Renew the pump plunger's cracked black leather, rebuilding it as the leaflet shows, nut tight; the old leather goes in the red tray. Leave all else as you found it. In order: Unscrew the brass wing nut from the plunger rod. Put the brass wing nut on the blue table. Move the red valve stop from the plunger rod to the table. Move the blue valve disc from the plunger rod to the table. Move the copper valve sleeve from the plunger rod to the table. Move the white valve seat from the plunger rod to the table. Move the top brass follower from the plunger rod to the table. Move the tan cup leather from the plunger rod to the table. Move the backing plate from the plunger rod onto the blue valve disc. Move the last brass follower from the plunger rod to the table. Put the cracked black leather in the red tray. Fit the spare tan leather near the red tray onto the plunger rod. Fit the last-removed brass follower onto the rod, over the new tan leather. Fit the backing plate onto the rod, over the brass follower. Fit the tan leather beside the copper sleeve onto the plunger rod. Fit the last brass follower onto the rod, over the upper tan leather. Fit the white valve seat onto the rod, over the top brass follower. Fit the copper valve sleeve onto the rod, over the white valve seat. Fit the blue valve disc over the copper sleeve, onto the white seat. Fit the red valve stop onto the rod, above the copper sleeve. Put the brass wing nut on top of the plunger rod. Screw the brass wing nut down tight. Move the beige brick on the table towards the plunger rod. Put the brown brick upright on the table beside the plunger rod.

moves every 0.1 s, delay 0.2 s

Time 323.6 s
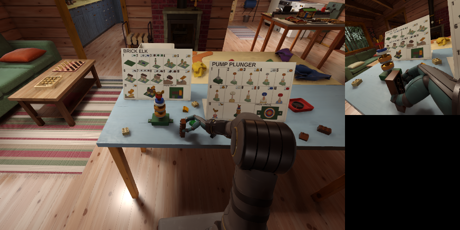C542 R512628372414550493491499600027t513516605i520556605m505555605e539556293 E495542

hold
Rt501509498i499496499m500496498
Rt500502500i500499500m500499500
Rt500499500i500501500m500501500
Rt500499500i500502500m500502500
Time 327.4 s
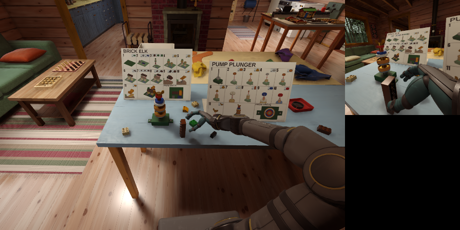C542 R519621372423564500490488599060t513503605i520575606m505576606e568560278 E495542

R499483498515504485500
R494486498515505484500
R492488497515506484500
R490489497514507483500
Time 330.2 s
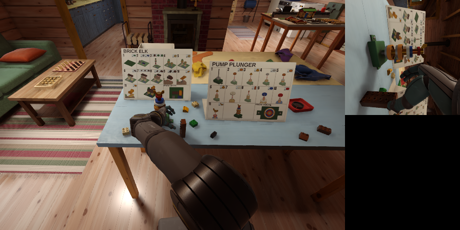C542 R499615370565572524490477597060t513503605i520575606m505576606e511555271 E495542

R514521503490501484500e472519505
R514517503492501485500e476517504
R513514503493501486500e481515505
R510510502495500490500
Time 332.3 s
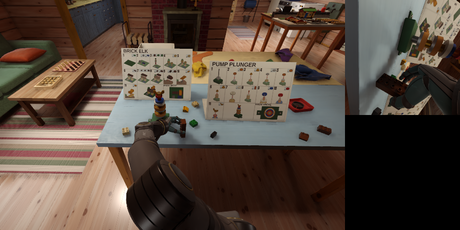C542 R510628371586550510489500599044t513511604i520568606m505567605e495565275 E495542

Rt500504500i500495500m500495500
Rt500504500i500494500m500495500
Rt500504500i500494500m500495500
Rt500504500i500494500m500495500
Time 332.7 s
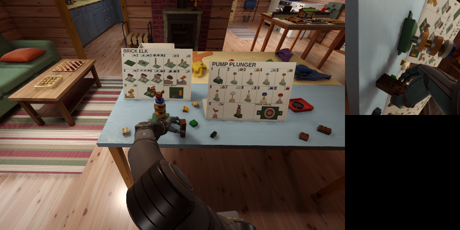C542 R510628371586550510489500599035t513515604i520563606m505562605e495565275 E495542

Rt500499500i500494500m500495500
Rt500503499i500498499m500499499
Rt500508499i500497499m500498499
Rt501514497i499497498m500498498
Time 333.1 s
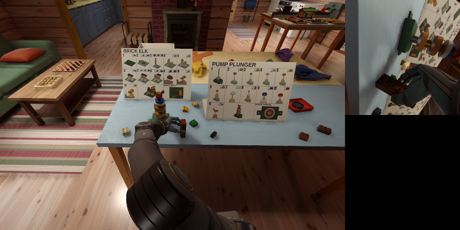C542 R510628371586550510489500599029t513515605i520557606m505557606e495565275 E495542

Rt501513498i499496499m500496499
Ri499494499m500495499
R501494500
R501488500501501502500m500494498
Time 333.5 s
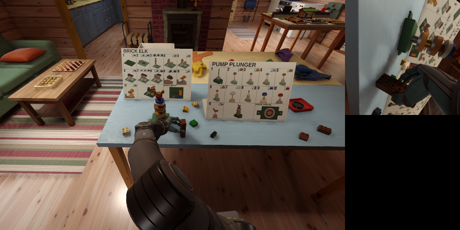C542 R510628371586550510489500599027t513518604i520558605m505558605e495565275 E495542

R501484501503504507500
R500483501506507513500
R496486501508509517500
R493489500508510519500
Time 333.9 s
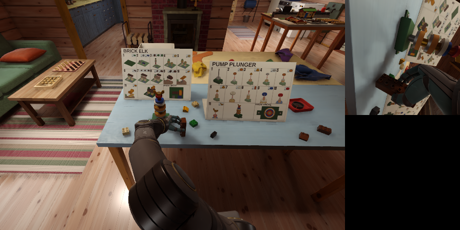C542 R510625371585552509490499600027t513518604i520558606m506558605e497564275 E495542

R490493500508511519500e508495501
R489496500508511519500e507496501
R488498500509511519500e505497501
R488499500509510519500
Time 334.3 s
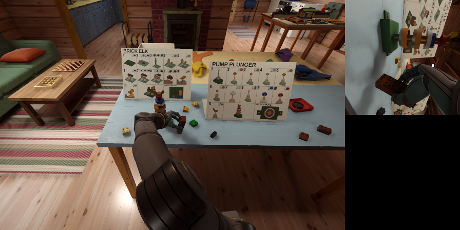C542 R508622371574567506502489599027t513518604i520558606m506558605e500561274 E495542

R488499499509510519500
R488499499508510519500
R488499499508511519500
R489499499508511519500
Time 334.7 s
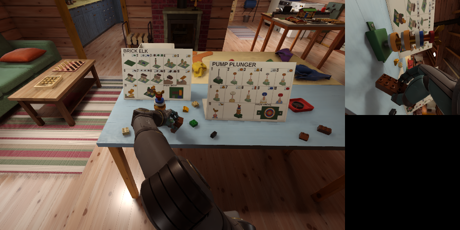C542 R503622371558581505518481597027t513518604i520558606m506558605e501560274 E495542

R489499499509511519500
R489499499509510520500
R489500499509510520500
R489500499508510519500
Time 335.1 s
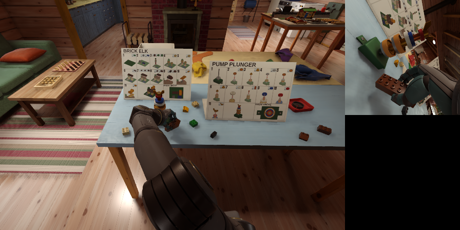C542 R498622370540591507534478592027t513518604i520558606m506558605e502560273 E495542

R488500499508511519500e506496497
R488500499508511519500
R488502499508511519500
R489503499509510519500
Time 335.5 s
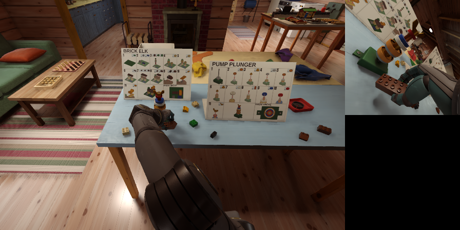C542 R494622370520597513549478584027t513518604i520558606m506558605e504559272 E495542

R490505500509510519500
R491506500509510520500
R492508501508510520500
R493510502508511519500
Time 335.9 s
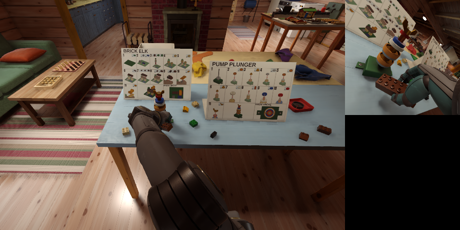C542 R489623370501598522563483576027t513518604i520558606m506558605e505558270 E495542

R494512503508511519500
R495513503508511519500
R496515503507509516500e493504497
R497517502506506512500e492505499
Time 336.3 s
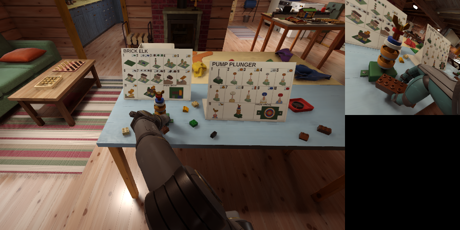C542 R486626371483593532575492566027t513518604i520558606m506558605e503559269 E495542

R499518502504504507500
R500517501
R501512500
R501507500
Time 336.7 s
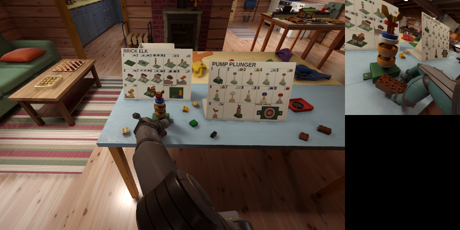C542 R484632372472587540581499559027t513518604i520558606m506558605e501560268 E495542

hold
hold
hold
R501504501
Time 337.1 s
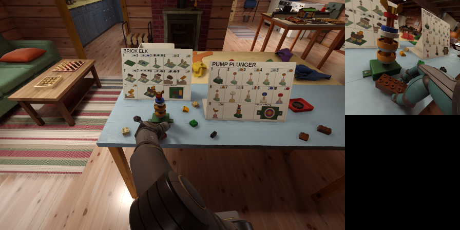C542 R484635372471586541581500558027t513518604i520558606m506558605e499562268 E495542

R501508501
R501509500t502512498
R501507500
hold
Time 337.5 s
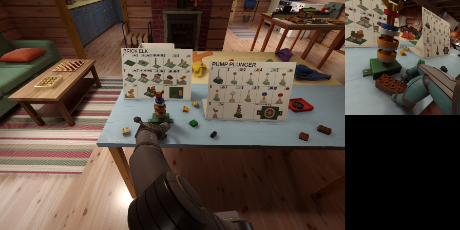C542 R484636372471586541581500558027t513518604i520558606m506558605e498562268 E495542

hold
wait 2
Rt500506499i500497499m500498499
Rt499500500i500499500m500499500
Rt500499500i500501500m500501500
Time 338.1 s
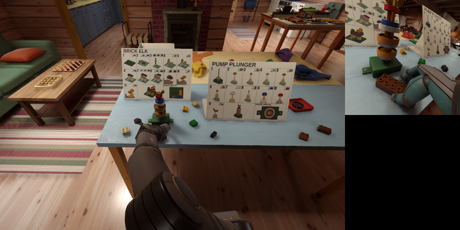C542 R484638372471586541581499558027t514518605i520558606m506558605e497563268 E495542

Rt500498500i500502500m500502500
Rt501498500i500503500m500503500
Rt500498500i500503500m500503500
Rt500493500i500509500m500508500
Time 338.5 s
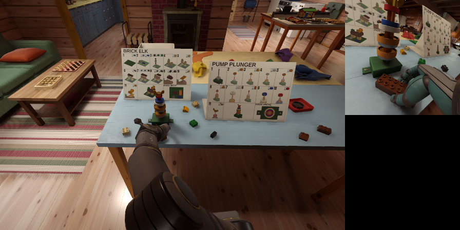C542 R484638372471586541581499558031t513516605i520559606m506559605e497563268 E495542

Rt499492500i500510500m500510500
Rt499494500
hold
hold
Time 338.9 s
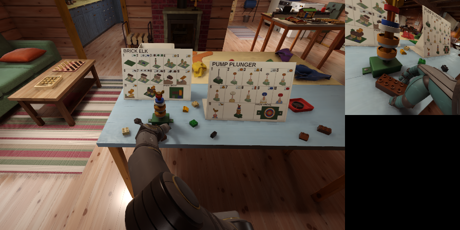C542 R484638372471586541581499558046t513509605i520568606m506568605e497563268 E495542

hold
R501496500
R501489500
R502479498499499500500t500494500i500506500m500506500
R503471496499497499500t500489500i500512500m500512500
R501463491498493498500t500489500
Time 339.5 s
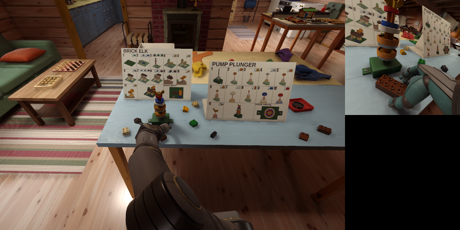C542 R484637372471586541581500558050t513508605i520571606m506571605e498562268 E495542

R498458485496489495500e543477492
R491457479495484494500
R483460476494482492500
R476465474494481492500
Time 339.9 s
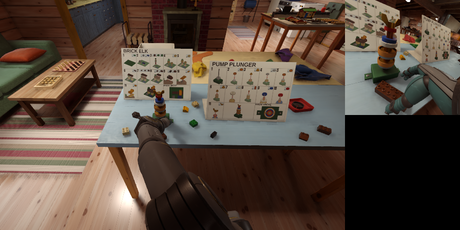C542 R483624368471589536576499565073t513496605i520582606m506582605e511555265 E495542

R471468474494481492500
R468469473494481492500
R467469473493481492500
R467469473493481492500
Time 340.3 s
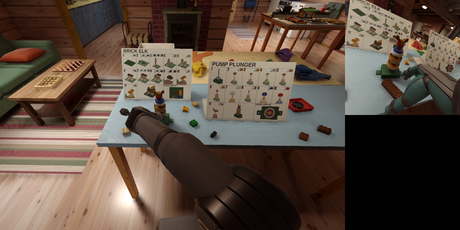C542 R477613360472593525562497578074t513496605i520582606m506582605e521551266 E495542

R468471474494482492500
R473475478495484494500
R479481483496488495500
R488488490497492497500
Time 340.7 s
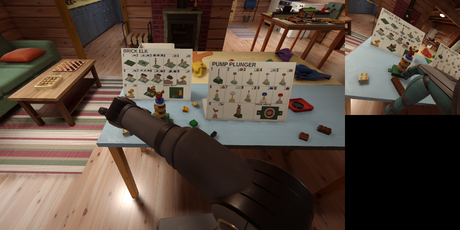C542 R466603351477596513544498590074t513496605i520582606m506582605e525551266 E495542

hold
R498498499
hold
hold
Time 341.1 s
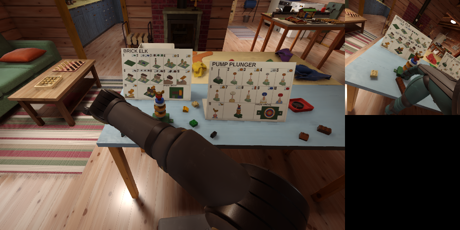C542 R460598346481598507533500594074t513496605i520582606m506582605e523551265 E495542

hold
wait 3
R502499501
hold
hold
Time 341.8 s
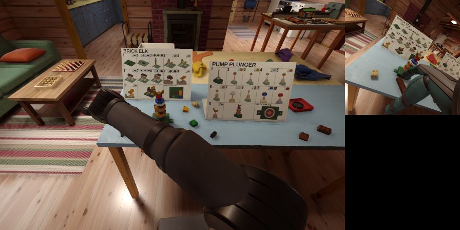C542 R460598346480598507533500594074t513496605i520582606m506582605e522551265 E495542

R501500501
hold
hold
hold
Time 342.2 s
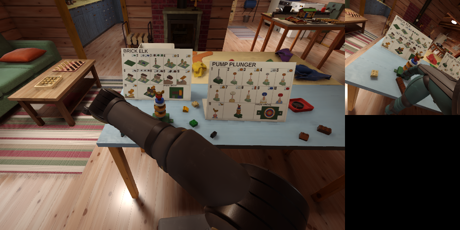C542 R460598346480598507533500594074t513496605i520582606m506582605e523551265 E495542

hold
hold
hold
hold
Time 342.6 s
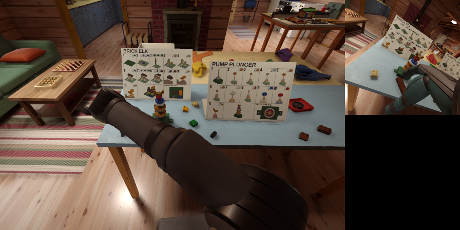C542 R460598346480598507533500594074t513496605i520582606m506582605e523551265 E495542

done
